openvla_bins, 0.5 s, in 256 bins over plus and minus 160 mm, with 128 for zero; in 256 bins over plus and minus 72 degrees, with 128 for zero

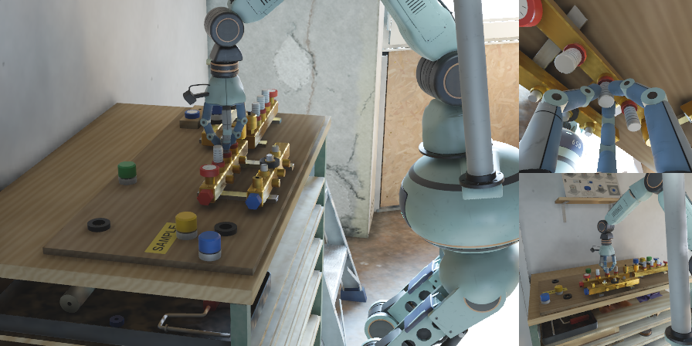R -74 -69 1787, 0 93 36, -11 -36 93, 13, tips 0 -14 145, 15 4 145, -8 10 144. Base. Camera 700, 0 -93 -37

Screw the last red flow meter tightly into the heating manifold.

128 123 126 128 126 127 36 127 110 136 154 132 141 118 148 139 128 128 128
